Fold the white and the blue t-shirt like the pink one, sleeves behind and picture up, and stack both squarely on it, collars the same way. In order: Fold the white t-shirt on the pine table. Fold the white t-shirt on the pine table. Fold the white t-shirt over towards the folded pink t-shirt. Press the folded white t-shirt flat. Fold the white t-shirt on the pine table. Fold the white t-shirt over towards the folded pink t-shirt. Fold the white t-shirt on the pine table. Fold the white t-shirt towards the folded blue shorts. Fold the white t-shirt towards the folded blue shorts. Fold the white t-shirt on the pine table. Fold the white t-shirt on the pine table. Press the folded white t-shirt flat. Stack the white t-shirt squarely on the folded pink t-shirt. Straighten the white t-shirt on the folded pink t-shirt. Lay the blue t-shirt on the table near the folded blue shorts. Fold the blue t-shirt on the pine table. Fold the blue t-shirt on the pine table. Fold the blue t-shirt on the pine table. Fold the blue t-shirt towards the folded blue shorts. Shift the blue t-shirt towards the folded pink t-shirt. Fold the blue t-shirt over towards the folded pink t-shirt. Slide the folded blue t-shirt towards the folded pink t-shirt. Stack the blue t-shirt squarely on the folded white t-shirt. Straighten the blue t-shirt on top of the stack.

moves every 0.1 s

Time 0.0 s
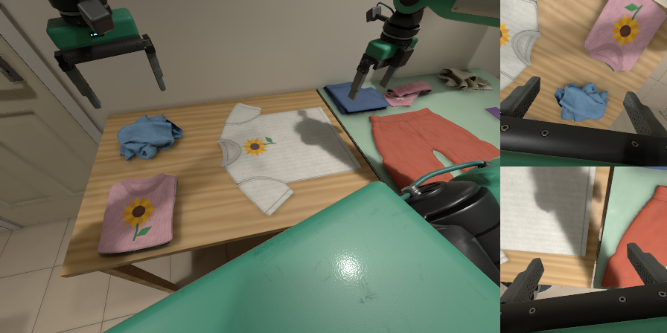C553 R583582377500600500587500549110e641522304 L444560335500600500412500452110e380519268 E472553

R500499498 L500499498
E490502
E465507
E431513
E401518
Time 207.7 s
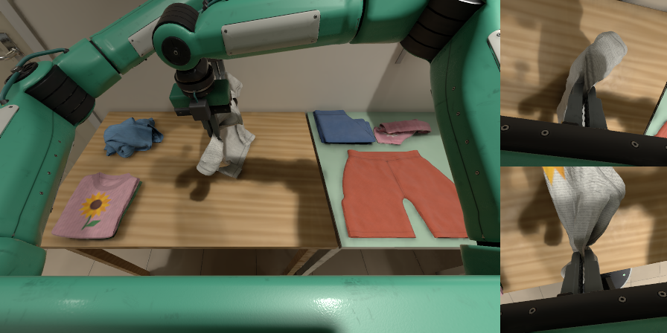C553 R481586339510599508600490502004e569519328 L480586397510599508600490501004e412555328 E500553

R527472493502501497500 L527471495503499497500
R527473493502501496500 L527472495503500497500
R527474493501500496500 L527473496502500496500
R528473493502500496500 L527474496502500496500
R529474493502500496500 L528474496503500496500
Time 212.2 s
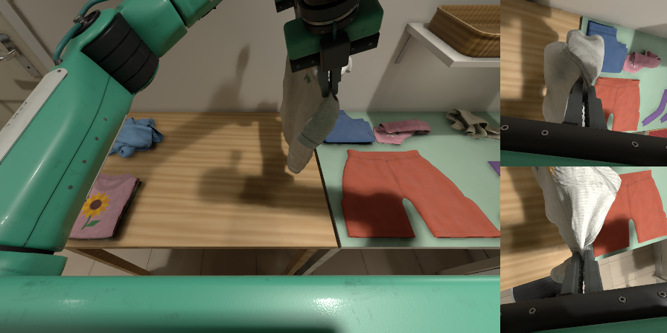C553 R537552332533592521594466498004e609494300 L536553393533592521594466498004e448538331 E500553

hold
hold
R494505498 L494505499
R489511499 L488511499501500500500
R483517499499500499500 L481517500
R478521499 L477521500
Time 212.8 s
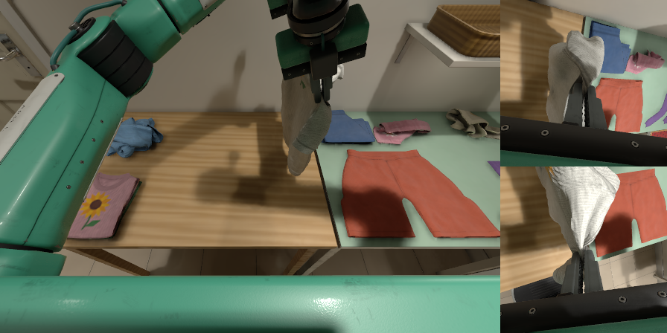C553 R533557332534592521594466498004e606494303 L532557393533592521594466498004e443542332 E500553

R476523499 L475524500
R475523498499500501500 L474523500
R474522498e475506516 L473523500499501501500
R474522498498501502500e474507516 L472522499
R473521498497501502500e475509517 L472522499498500502500
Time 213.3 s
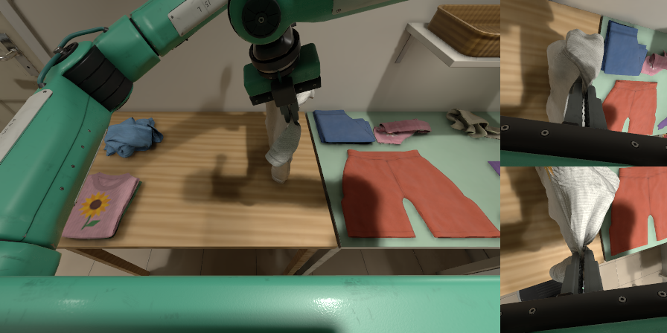C553 R521569332533592519594467498004e594497311 L520569393533592520594467498004e430550332 E500553

R472521498497500503500e476512517 L472521500498500503500
R472521498497500503500e476513516 L472521500497500504500
R472521498497500503500 L472521499497500503500
R473522498497500503500 L472522499498500503500
R473522498498500503500 L472522499499500503500
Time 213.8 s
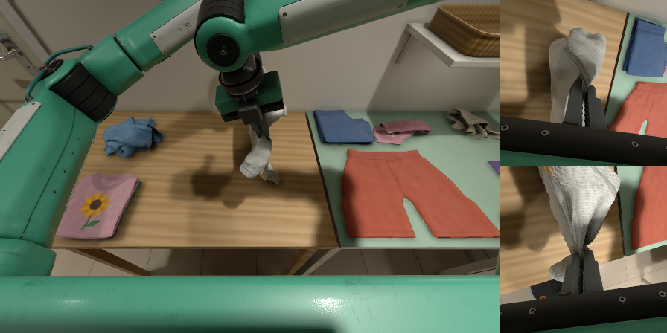C553 R508580331528595515596471500004e582503318 L506580393529595515596471499004e420556330 E500553

R474522498498501503500 L473522499499500503500
R474523498 L474523499498500503500
R474523498498500502500 L474523500
R474524498498500503500e476515510 L474523499499500503500
R475524498499500503500 L474523499499500503500
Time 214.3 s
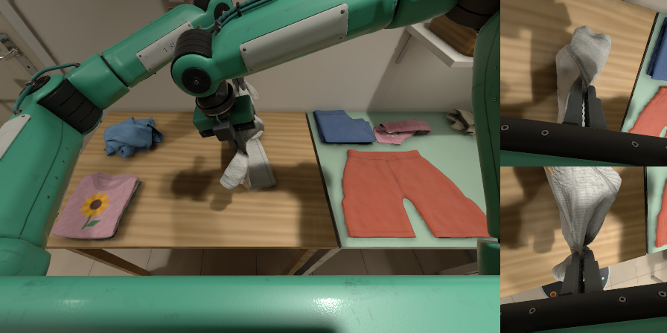C553 R495592331525596512597475500004e570510324 L493592393524596513597475500004e411562328 E500553

R475523497499500503500 L475523499499500503500
R475523497499500503500 L475524499
R475524498499500503500 L475523500500500503500
R475524498499500503500 L475524499499500503500
R476524498499500503500 L475523499499500503500
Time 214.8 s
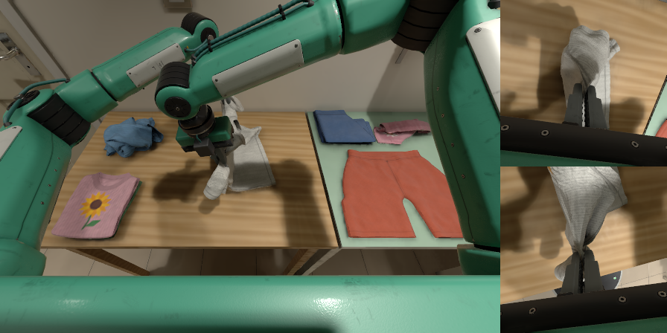C553 R482604331520597510598480501004e559518327 L481604393520597511598480501004e403568324 E500553

R476524498498500503500 L475523499499500503500
R476524498498500503500 L475523499499500503500
R475524498499500503500e478518503 L475524499499500503500
R475524497499500503500 L475523499499500503500
R475523497498500503500 L475523499499500503500
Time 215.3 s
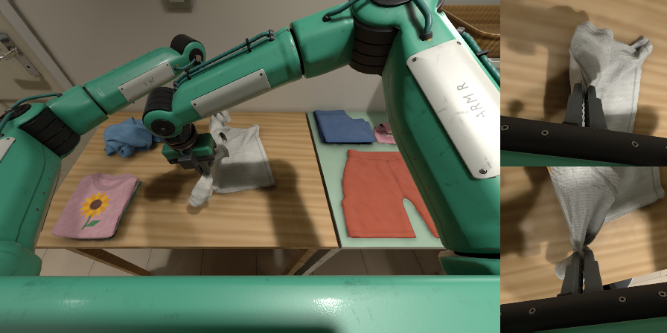C553 R470617331516598508599484501004e548527329 L468617393516598508599484501004e396573320 E500553

R475524497497500503500 L475522499499500503500
R475523498497500504500 L476523499498500503500
R475523498497500504500 L475522499497500503500
R475523498497501503500 L474522499497500503500
R474523497496501503500e479525498 L474522499497501504500
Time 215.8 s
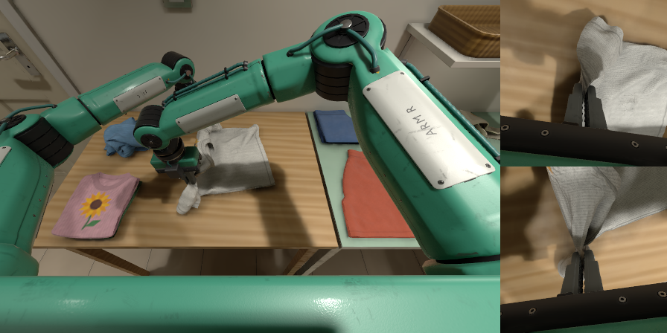C553 R457629331512599503599488501004e538540330 L456629393511599504599489502004e392577317 E500553

R474523497497500504500e479524497 L474523499498501504500
R475523497498500504500e480523496 L475522499499500503500
R476524497499500504500e480524495 L476523499499500503500
R476523497500500504500e485530496 L477522499500500503500
R481519498500500503500e490534497 L481518499500500503500e498503498
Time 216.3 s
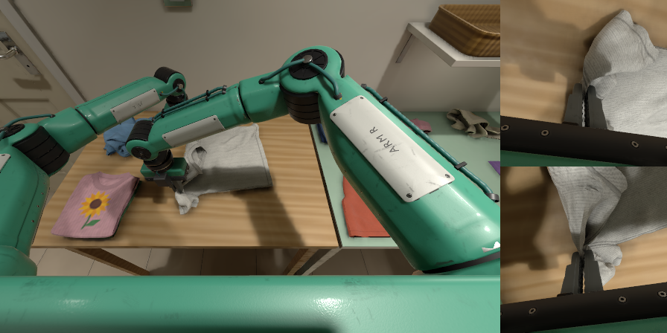C553 R445641330506600500600494501004e529551327 L443641392506600500600494501004e389580314 E500553

R486514497500500503500e492526497 L487512500501500503500e499506497
R492508497 L494507499
hold
R499500497
hold
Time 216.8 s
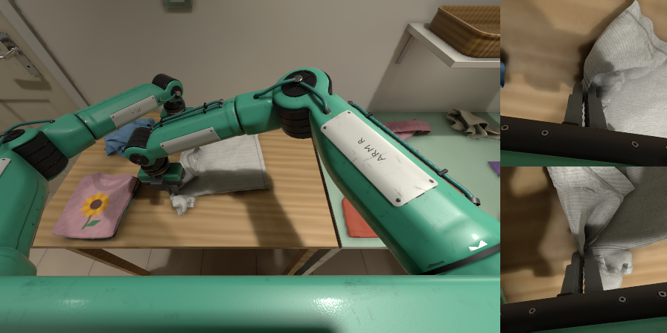C553 R441645330504600500600496501004e527557327 L439645392504600501600496501004e388582313 E500553

hold
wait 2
R500499497499500500510 L501498499500500500510
R499499497499500500522 L501497499500500500522
R498498497 L500496499
R498496498 L499495499
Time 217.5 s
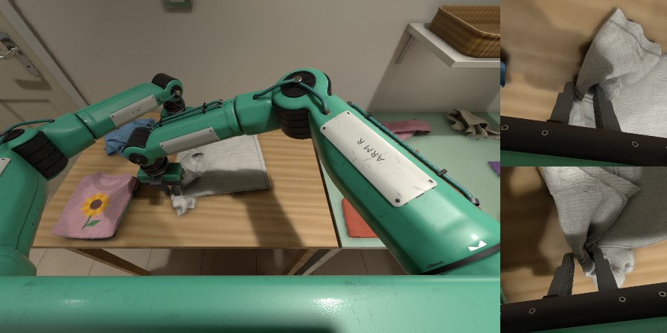C553 R441645330504600499600496501026e526558327 L439645392504600501600496501026e388582313 E500553

R496492499 L496491499
R494486499 L495486499
R494477499 L495477499
R496471499 L496471499
R499479499 L498478499
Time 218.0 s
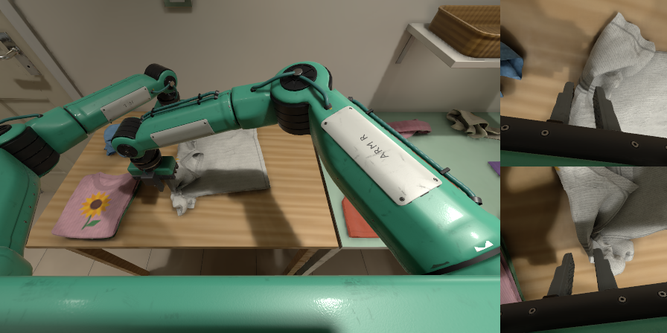C553 R438636330504600499600496501026e525554326 L437636393504600501600496501026e386578312 E500553

hold
R501499500 L501499499
hold
R502498499 L501498499
R509492497 L501493497
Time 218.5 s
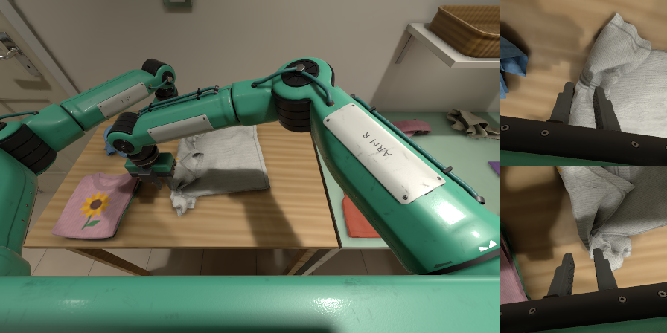C553 R438634330504600499600496501026e526553326 L436634392504600501600496501026e385577312 E500553

R518485495e517487506 L502488496
R528477492e526478508 L503482495
R536472491 L503478494
R542473490500500500500 L502477494
R545477490 L502479494
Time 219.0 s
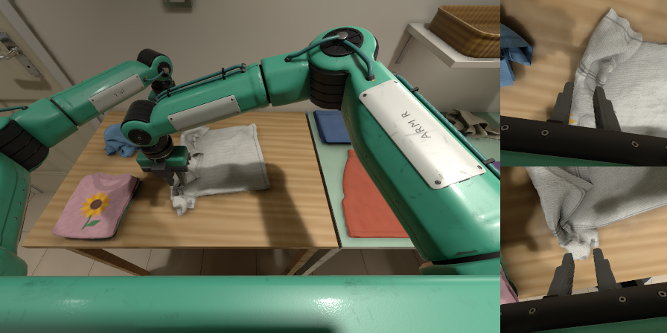C553 R453623327504600500600496501026e541542331 L437625390504600501600496501026e383573312 E500553

R548484490500499500500 L503482495
R550489491e545487504 L503485495
R551492491499497499500e546488502 L503487496
R551493492499496499500e546491500 L503488497
R550494492499495500500e548494498 L503488497
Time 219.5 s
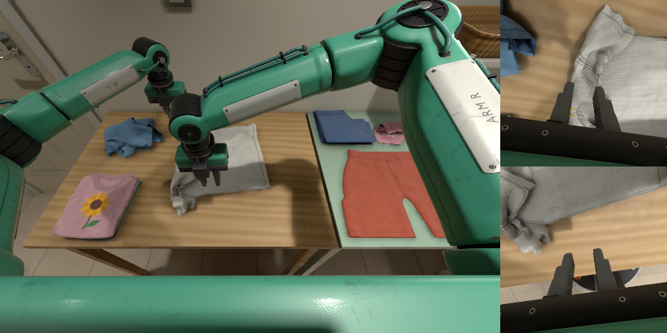C553 R478617323504600500600496505026e565535333 L438618389504600501600496501026e382571312 E500553

R550495492499494500500e548495496 L503489496
R551496493500492500500e548496493 L503490496
R551496493500491500500e549496490 L503492497
R551497493499491499500 L503493498
R550497494499491499500 L502493498
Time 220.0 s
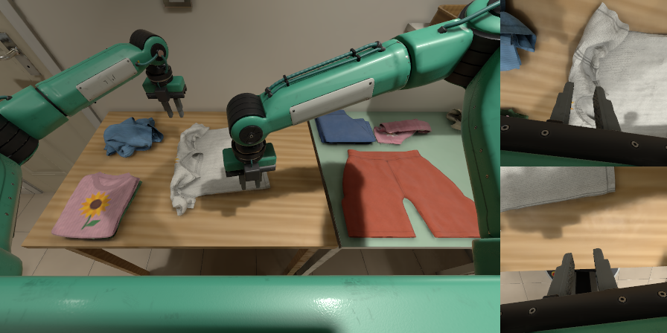C553 R505615320503600500598497519026e591532329 L439613387504600501600496501026e382569312 E500553

R550498495500490500500 L502494498
R549498495500489500500 L502496498
R540499496499491500500e540501481
R529499497499494500500 L502498499
R515499498500497499500
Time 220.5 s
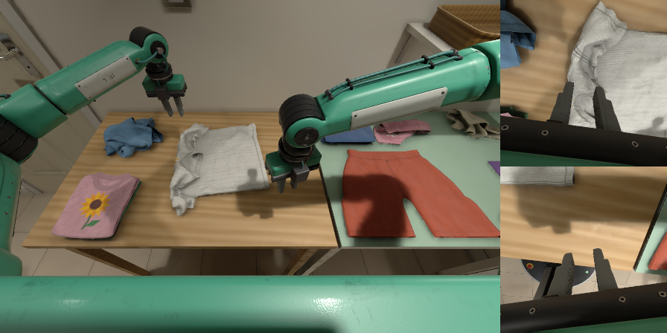C553 R527614319503600500594497535026e614532320 L439612387504600501600496501026e382568312 E500553

hold
hold
R499500499500500500500
R499500500
R491499502500502500500 L501499499
